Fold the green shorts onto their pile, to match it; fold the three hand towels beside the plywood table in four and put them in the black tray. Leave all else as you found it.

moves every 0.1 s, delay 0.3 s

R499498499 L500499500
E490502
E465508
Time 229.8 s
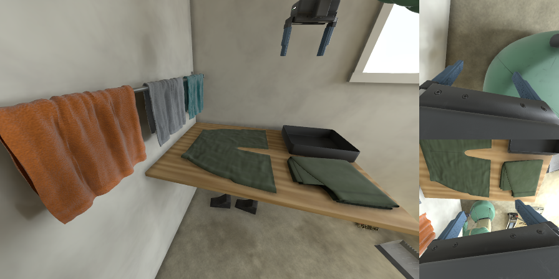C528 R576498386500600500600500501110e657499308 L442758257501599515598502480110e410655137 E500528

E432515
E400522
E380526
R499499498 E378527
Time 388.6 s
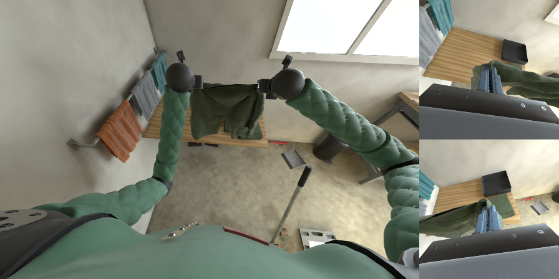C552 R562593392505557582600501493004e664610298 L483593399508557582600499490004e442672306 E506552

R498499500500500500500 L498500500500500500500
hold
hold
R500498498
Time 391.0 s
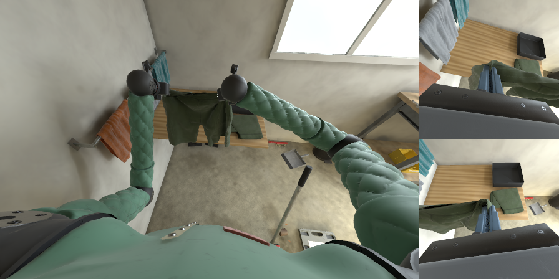C552 R523609396506566575598483507004e632617326 L444608404508566575600499490004e419676295 E506552

R478532500494496496500e483507506 L475533500494499501500
R480534500493496496500e483509504 L478534499494500501500
R483537499493496495500e485512501 L481536499494500501500
R488536498494496495500e488510500 L485536498494499502500
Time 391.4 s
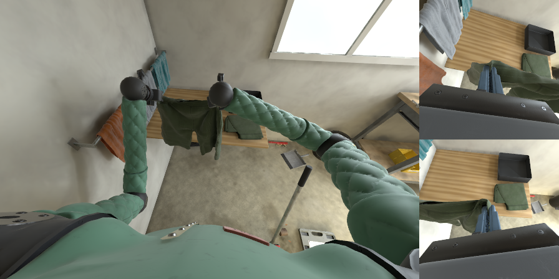C552 R514619397505571570597479514004e627620329 L434619404507571570600499491004e415677289 E506552

R493538498493496496500e493510497 L490538498493499502500
R498537498492496497500e497510495 L495537498493499502500
R501537498492497498500e498511494 L498537498492499501500
R502539498492498499500e498511493 L500538498492499501500
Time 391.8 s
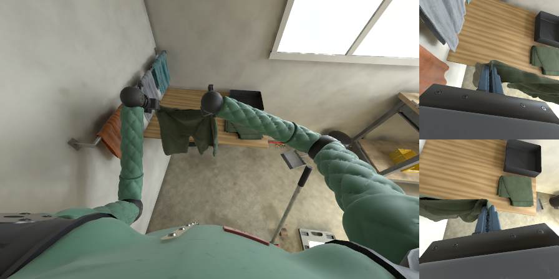C552 R507634397506577563594475522004e621624329 L427634404506577563600499491004e411679281 E506552

R502539499491498499500 L500537500492500502500
R503538501491498499500 L500538501491500502500
R502538502492498499500 L500538501491500502500
R502537502492498499500 L500537502492499502500
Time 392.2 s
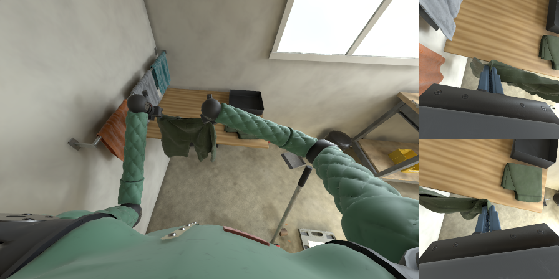C552 R506651397504584554593476530004e620628327 L427650404506584554600499491004e411681276 E506552

R503536502492498499500 L500536502492499502500
R503533503492498499500e493505500 L501534503492500501500
R503532504492499499500 L501531504492500501500
R503530506493500500500 L501530506493500501500
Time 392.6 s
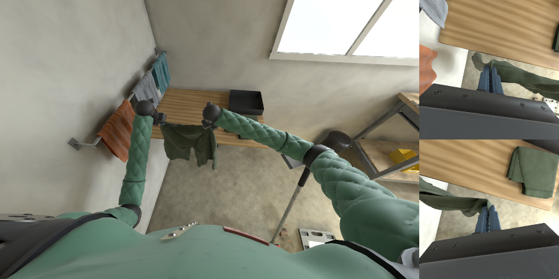C552 R506668399503591542591480536004e618634323 L427668406504591542600500491004e411681274 E506552

R503528508494500500500 L500527508494499502500
R504526510494500500500 L501526509494499502500
R504525512495500500500 L502524511494500502500
R504524513495500500500 L502523513495500501500
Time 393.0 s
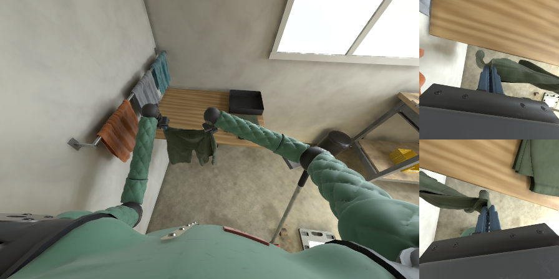C552 R506679401503594533591484539004e616636323 L427680408504594533600499491004e411681275 E506552

R504522514495500500500 L501521514495500501500
R504520515495500500500 L501520515495500501500
R504519515496500499500e485498509 L502519515496500502500
R504518514496500499500 L502517515496500502500
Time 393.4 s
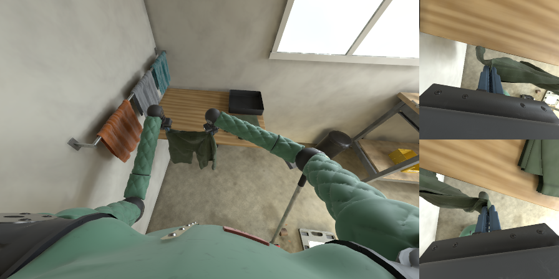C552 R507691408502597525591488540004e611638323 L428691415503597524600499491004e413679282 E506552

R505516514496500500500 L502515515496500501500
R504514514496500500500 L502514513497500501500
R504512513497500499500 L502513512497500501500
R504511511497500499500 L501511511497499502500
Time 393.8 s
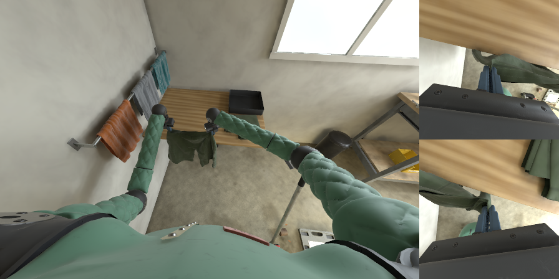C552 R508699414501598518591491541004e607638326 L428699422503598518600499491004e415677289 E506552

R504508508 L501507509
R503504503 L501503503499500501500
hold
hold
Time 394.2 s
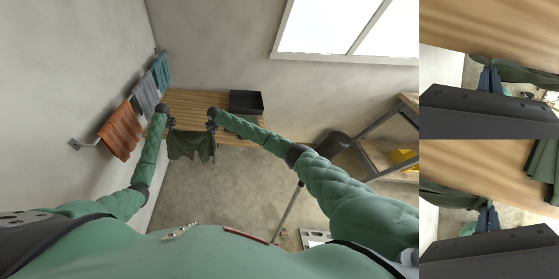C552 R508703419501599514591493541004e603637327 L429703426502599514600499491004e416675294 E506552

R502500498
hold
hold
hold
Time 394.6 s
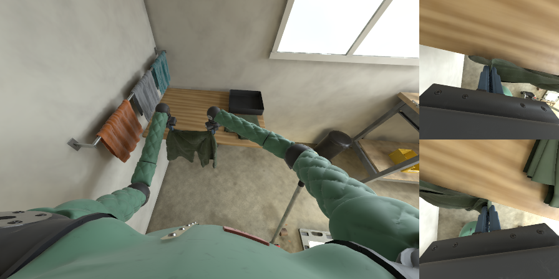C552 R508703420501599514591493541004e602637327 L429704427502599514600499491004e417674295 E506552

hold
hold
hold
hold
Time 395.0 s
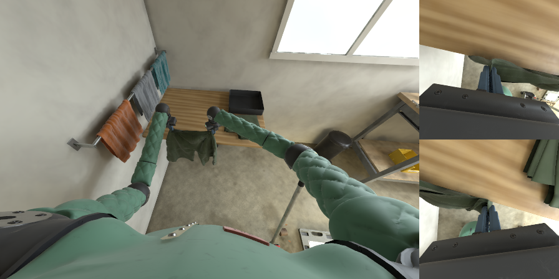C552 R508704420501599514591493541004e602637327 L429704427502599514600499491004e417674295 E506552

hold
hold
hold
hold
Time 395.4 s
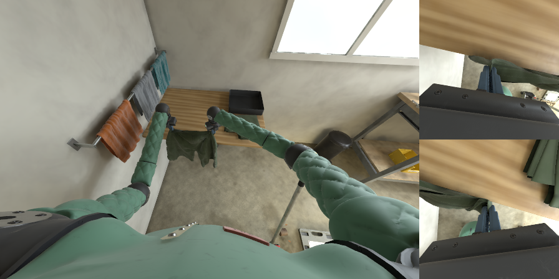C552 R508704420501599514591493541004e602637327 L429704427502599514600499491004e417674295 E506552

hold
hold
hold
hold
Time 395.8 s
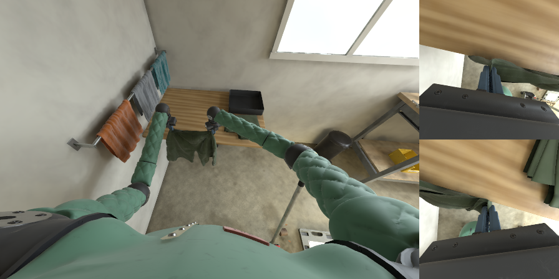C552 R508704420501599514591493541004e602637327 L429704427502599514600499491004e417674295 E506552

hold
hold
hold
hold
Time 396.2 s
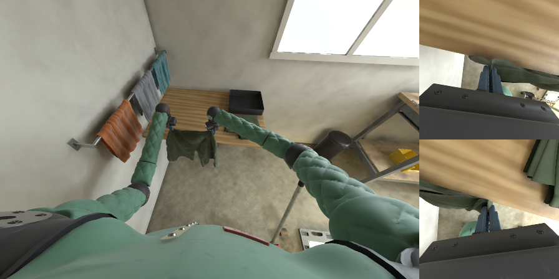C552 R508704420501599514591493541004e602637327 L429704427502599514600499491004e417674295 E506552

hold
hold
hold
hold
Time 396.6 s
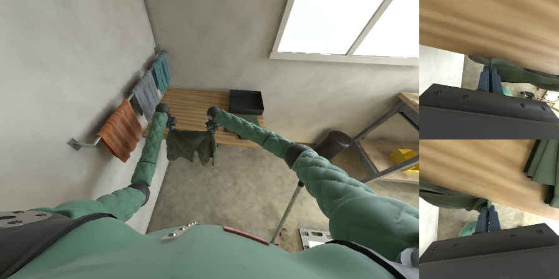C552 R508704420501599514591493541004e602637327 L429704427502599514600499491004e417674295 E506552

hold
hold
hold
hold
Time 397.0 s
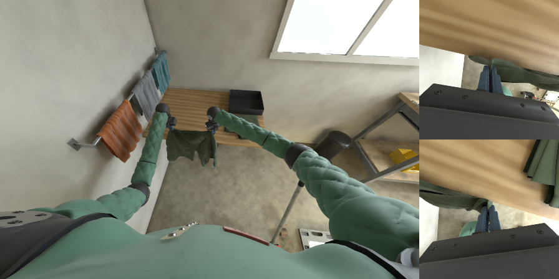C552 R508704420501599514591493541004e602637327 L429704427502599514600499491004e417674295 E506552

hold
hold
hold
hold
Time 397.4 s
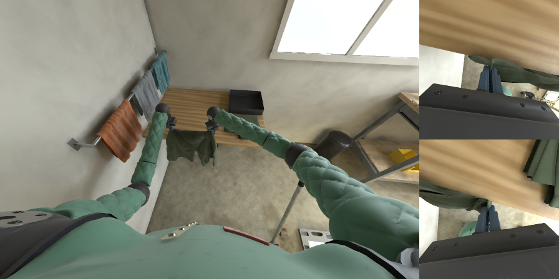C552 R508704420501599514591493541004e602637327 L429704427502599514600499491004e417674295 E506552

hold
hold
hold
hold
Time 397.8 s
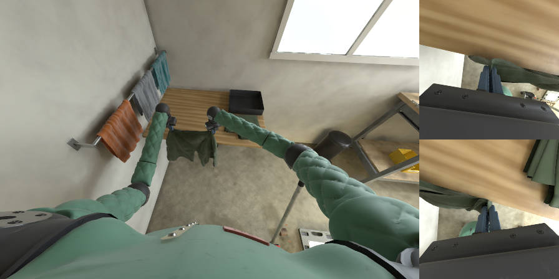C552 R508704420501599514591493541004e602637327 L429704427502599514600499491004e417674295 E506552

hold
hold
hold
hold
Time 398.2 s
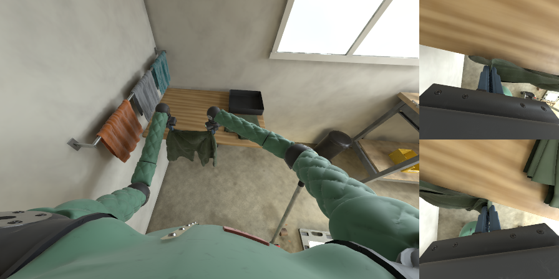C552 R508704420501599514591493541004e602637327 L429704427502599514600499491004e417674295 E506552

hold
hold
hold
hold
hold
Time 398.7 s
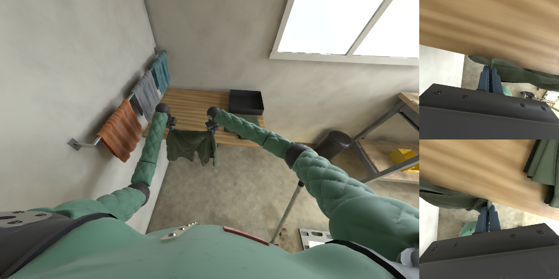C552 R508704420501599514591493541004e602637327 L429704427502599514600499491004e417674295 E506552

hold
R502505500495500500500 L500504500496500501500
R502510501490500500500 L500510501491500502500
R503515503487500501500 L500514503487500502500
R503517504485500501500 L500517504485500502500
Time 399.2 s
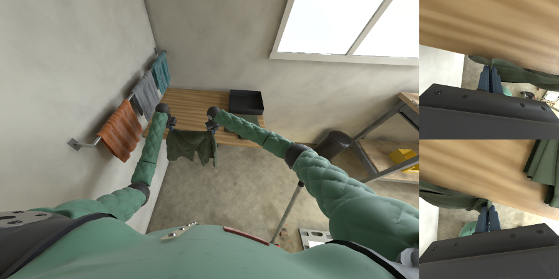C552 R508704420501599514591493542004e602637328 L429704427502599513600499491004e417674295 E506552

R503518504484500501500 L500517504484500503500
R503517502484500501500 L500516503484500503500
R503515501485500501500 L501512502485500503500
R503510501489500500500 L501509501488500502500
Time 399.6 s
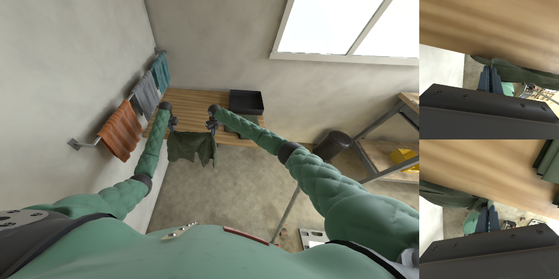C552 R509710422499600494591504542004e594637330 L429711429501600494600499491004e418670304 E506552

R503505499494500499500
L500501497498500501500
hold
hold
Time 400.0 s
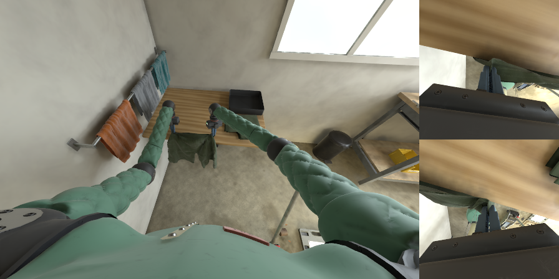C552 R509716423497597476591513540004e583635333 L429716430499597475600499491004e422663315 E506552

hold
hold
hold
hold
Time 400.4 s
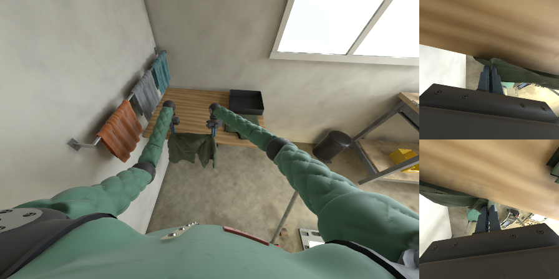C552 R509716424497597475591513540004e581635334 L429716430499597474600499492004e422662317 E506552

hold
B501500500
B503500500
B505500500
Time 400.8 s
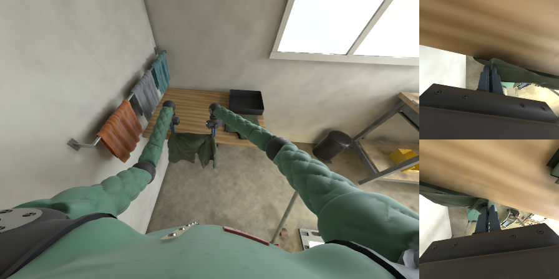C552 R509716423497597475591513540004e581635334 L429716430499597474600499492004e422662316 E506552

B506500500
B508500500
B510500500
B512500500
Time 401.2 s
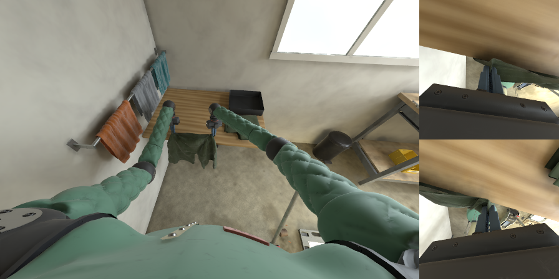C552 R509716424497597475591513540004e581635335 L429716430499597474600499492004e422662317 E506552

B513500499
B516500499
B517500500
B518500500
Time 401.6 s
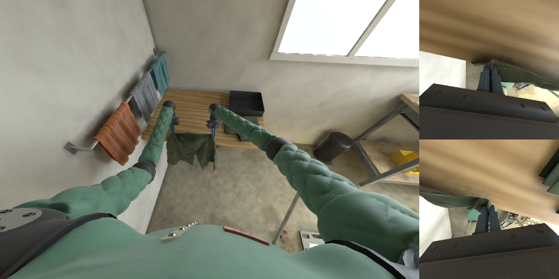C552 R509716424497597475591513540004e581635334 L429716430499597474600499492004e422662316 E506552

B520500500
B522500500
B522500500
B523500499
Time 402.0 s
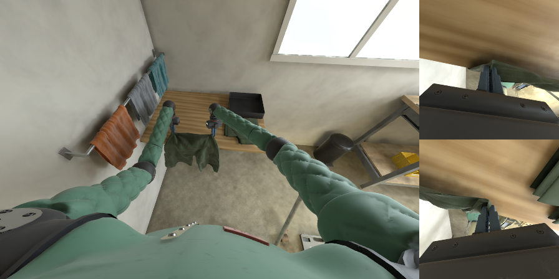C552 R509716424497597475591513540004e581635335 L429716430499597474600499492004e422662317 E506552

B524500499
B526500500
B527500500
B527500500
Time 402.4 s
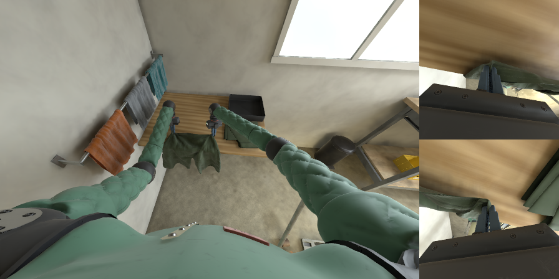C552 R509716424497597475591513540004e581635333 L429716430499597474600499492004e422662315 E506552

B528500499
B528500499
B529500500
B528500500
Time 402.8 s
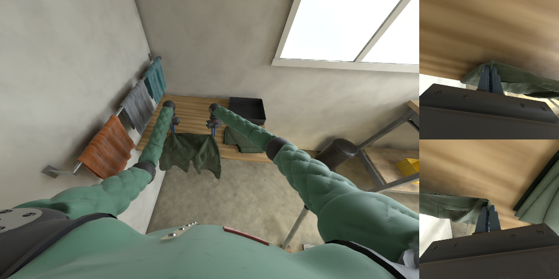C552 R509716424497597475591513540004e581635333 L429716430499597474600499492004e422662315 E506552

B529500499
B529500499
B529500500
B529500500
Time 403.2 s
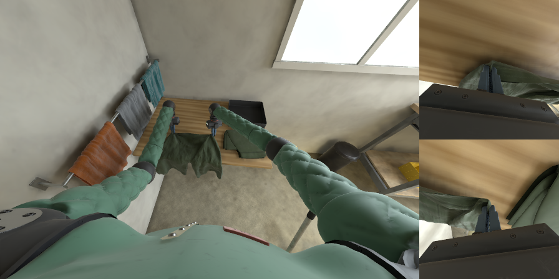C552 R509716423497597475591513540004e581635333 L429716430499597474600499492004e422662315 E506552

B528500500
B527500500
B527500499
B527500499
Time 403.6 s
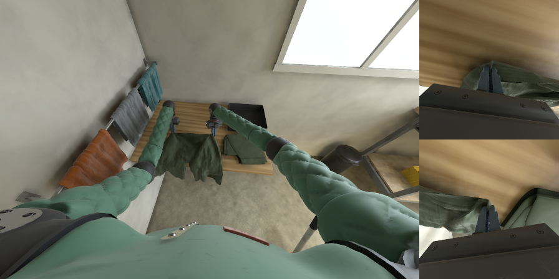C552 R509716423497597475591513540004e581635333 L429716430499597474600499492004e422662315 E506552

B526500500
B525499500
B524499500
B523500500
